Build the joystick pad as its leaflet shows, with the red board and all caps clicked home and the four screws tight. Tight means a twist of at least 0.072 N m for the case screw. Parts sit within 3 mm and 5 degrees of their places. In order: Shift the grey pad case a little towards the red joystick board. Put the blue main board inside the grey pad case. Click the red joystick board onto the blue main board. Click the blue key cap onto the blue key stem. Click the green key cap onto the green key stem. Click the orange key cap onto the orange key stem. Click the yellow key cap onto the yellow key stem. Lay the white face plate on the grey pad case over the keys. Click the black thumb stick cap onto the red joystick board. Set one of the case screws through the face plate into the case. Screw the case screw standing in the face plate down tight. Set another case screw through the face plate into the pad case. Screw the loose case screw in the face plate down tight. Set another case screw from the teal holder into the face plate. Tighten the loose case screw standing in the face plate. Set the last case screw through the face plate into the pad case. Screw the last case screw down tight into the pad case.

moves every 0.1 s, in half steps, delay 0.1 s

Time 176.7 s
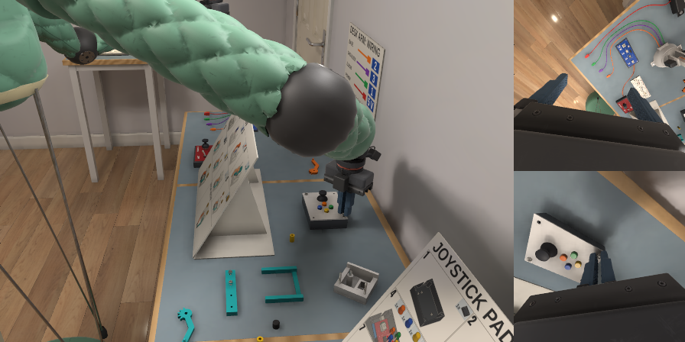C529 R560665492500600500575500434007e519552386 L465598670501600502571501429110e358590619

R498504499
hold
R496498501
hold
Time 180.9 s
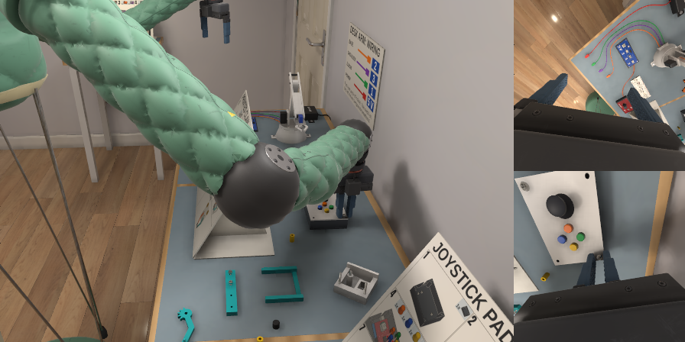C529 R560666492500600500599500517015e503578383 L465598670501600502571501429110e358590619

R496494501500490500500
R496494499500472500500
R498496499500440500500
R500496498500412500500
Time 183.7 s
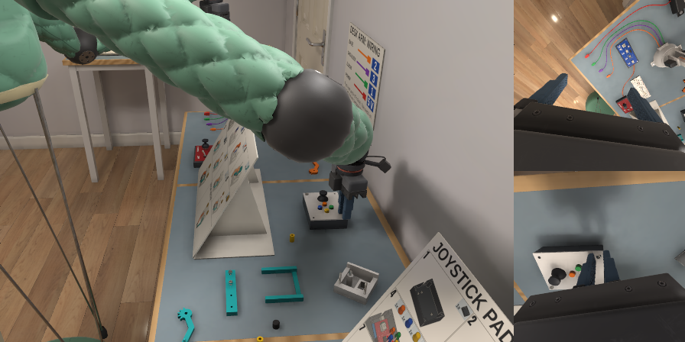C529 R560666491500600500544500410015e518553385 L465598670501600502571501429110e358590619

R496496499500440500500
R498494500500480500500
hold
hold
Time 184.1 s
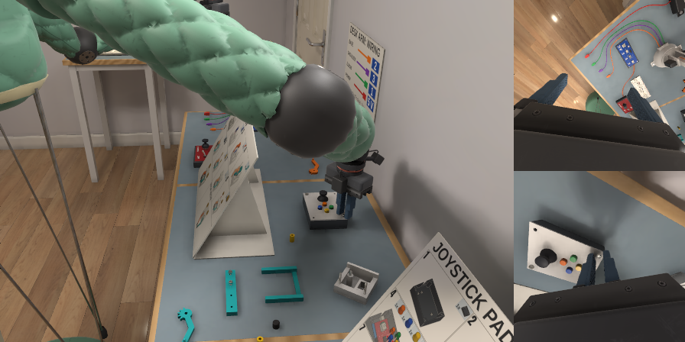C529 R560666491500600500567500425015e519552386 L465598670501600502571501429110e358590619

R498498499500500500485
hold
hold
hold
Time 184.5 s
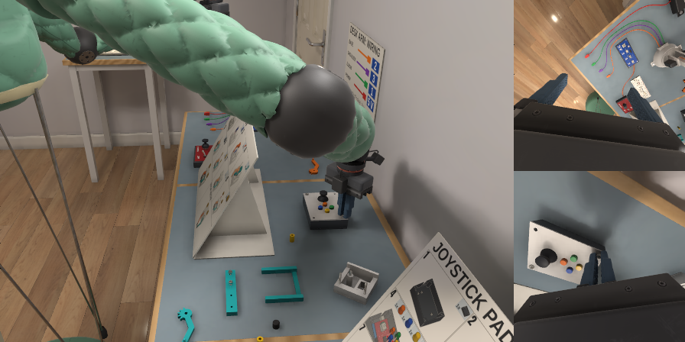C529 R560666491500600500567501425007e519552386 L465598670501600502571501429110e358590619

R496496499500502498500
R496496499500512498500
R498496500500528500500
R498496500500560500500
R498496500500590500500
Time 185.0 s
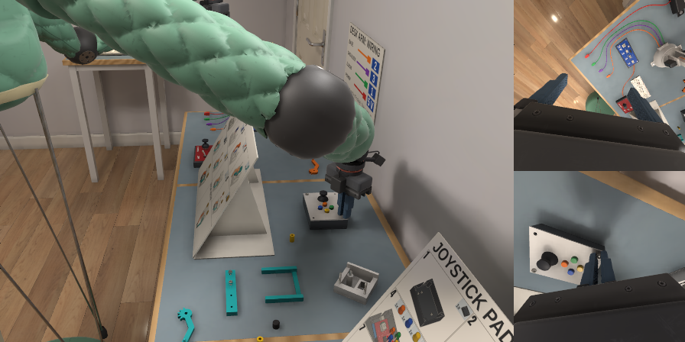C529 R560666491500600500553500415007e518553385 L465598670501600502571501429110e358590619

R498496500500602500500
R498496500500604500500
R496496499500606500500
R496496499500608500500e497518513
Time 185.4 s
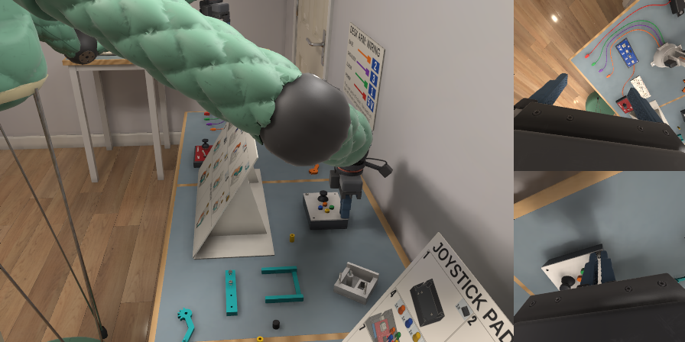C529 R560666491500600500469500405007e517556385 L465598670501600502571501429110e358590619

R498496499500608500500
R498496500500604500500
R498496500500604500500
R498496500500606500500
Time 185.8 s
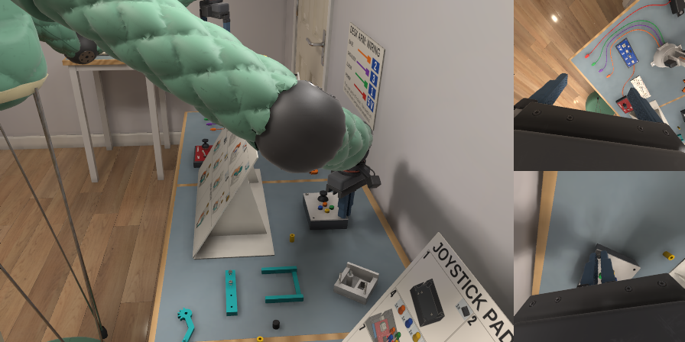C529 R560666491500600500409500458007e515558384 L465598670501600501571501429110e358590619

R498496500500608498500
R496496499500606498500
R496496499500606500500
R496498501500606500500
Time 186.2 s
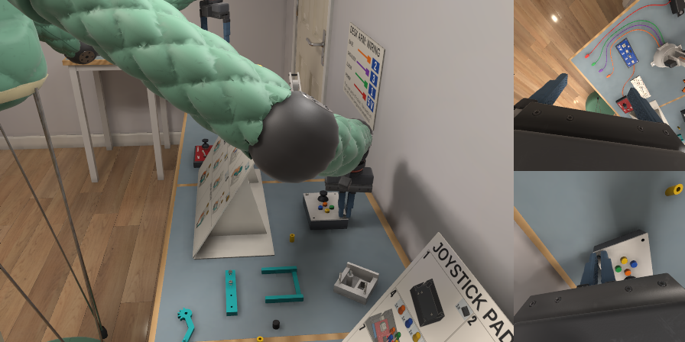C529 R560666491500600500404500528007e513561383 L465598670501600501571501429110e358590619

R498496500500606500500
R498496499500606500500
R498496500500606500500
R496496501500608498500
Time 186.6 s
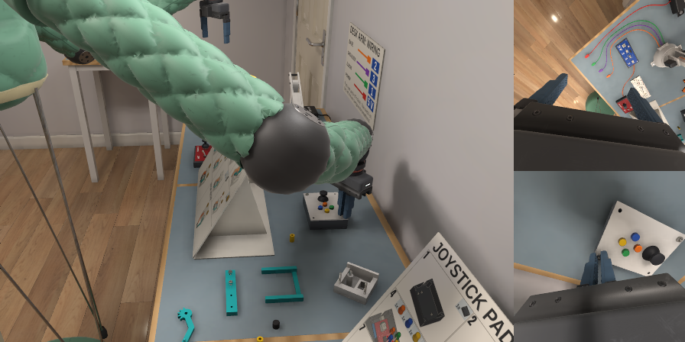C529 R560666491500600500463500593007e511565383 L465598670501600501571501429110e358590619

R496496501500608498500
R496498499500608500500
R498496500500606500500
R498496500500604500500
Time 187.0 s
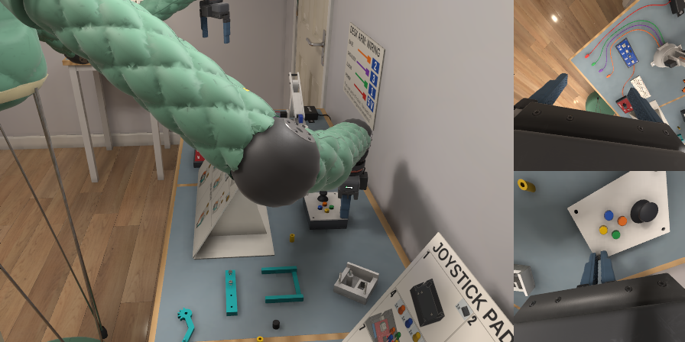C529 R560666491500600500544500590007e507570382 L465598670501600502571501429110e358590619

R498496499500604500500
R498496499500608500500
R498496499500606500500e487532515
R496496501500600500500
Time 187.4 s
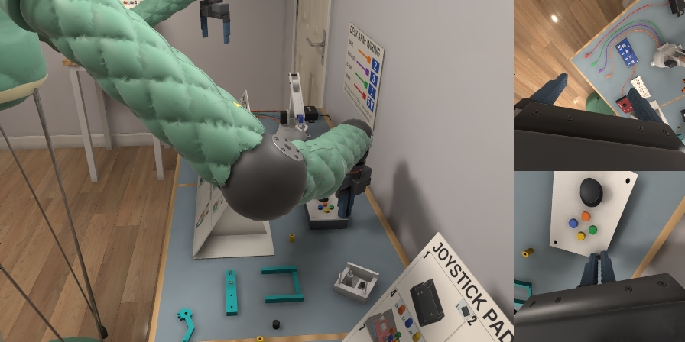C529 R560666491500600500592500540007e504576382 L465598670501600501571501429110e358590619

R496496501500562500500
hold
R498496500
hold
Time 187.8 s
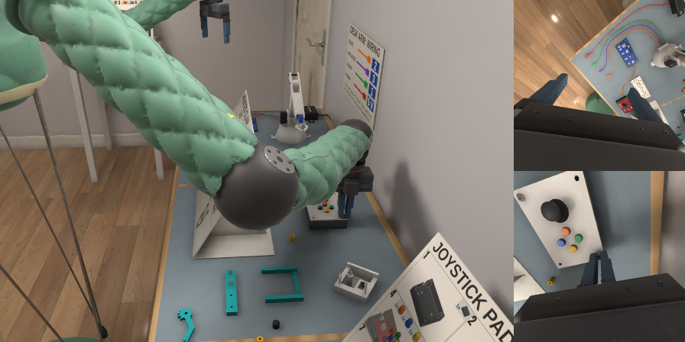C529 R560666491500600500600500504007e502578382 L465598670501600502571501429110e358590619

R498496500500500500510
R498496500500500500508
hold
hold
R498496499500498498500
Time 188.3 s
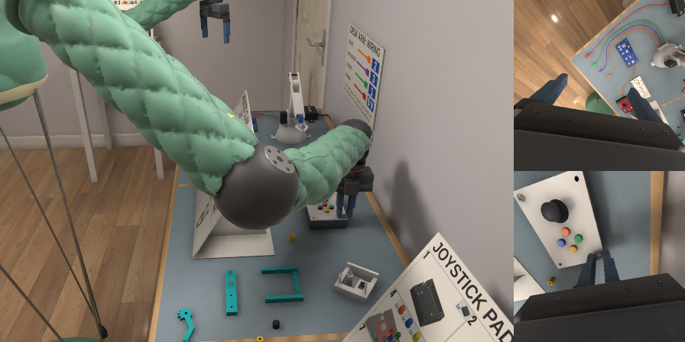C529 R560666491500600500600500504015e502578383 L465598670501600502571501429110e358590619

R498496499500490498500
R498496499500474500500
R498496500500440500500
R498496500500410500500
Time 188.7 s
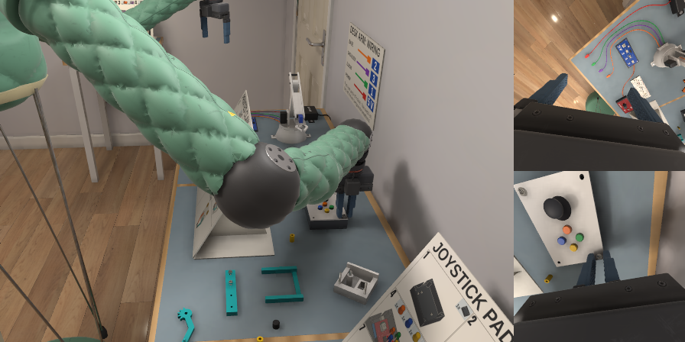C529 R560666491500600500598500520015e504576383 L465598670501600502571501429110e358590619

R498496499500396500500
R496496499500394500500
R496496499500394500500
R498494500502396500500
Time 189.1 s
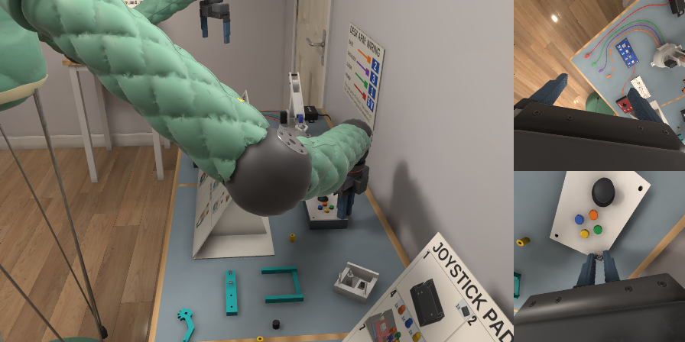C529 R560666491500600500546500589015e508570382 L465598670501600502571501429110e358590619

R498496499500396500500
R498496499500392500500
R498496499500394500500
R498496500500396500500
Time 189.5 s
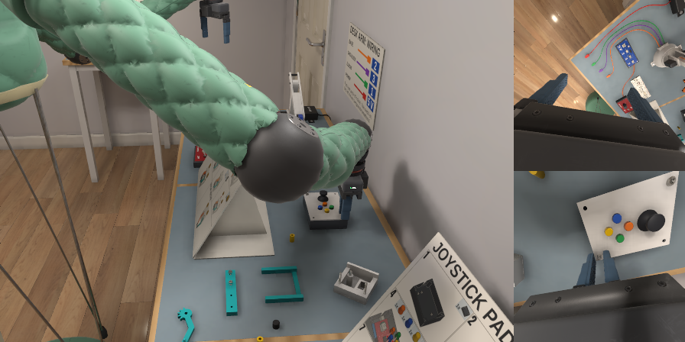C529 R560666491500600500477500597015e511565383 L465598670501600502571501429110e358590619

R496496501500394500500
R498496500502394500500
R498496499502392500500
R498496499500392500500
